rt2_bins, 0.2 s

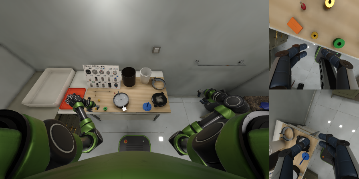R 404 -498 1216, 31 -15 -94, -87 -45 -22, 24, tips 0 -21 145, 12 20 146, -12 20 146. L 414 411 937, -1 5 -100, 25 -97 -5, 39, tips 0 28 146, 12 -27 147, -12 -27 146. Base. Head 0 58. Camera 102 0 1822, 53 0 -85, 0 -100 0

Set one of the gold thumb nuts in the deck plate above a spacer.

0 128 128 128 128 128 128 205 128 128 128 128 128 128 128 128 128 137 131 118 129 128 129 177 128 128 128 128 128 128 128 128 128 128 128 128 128 128
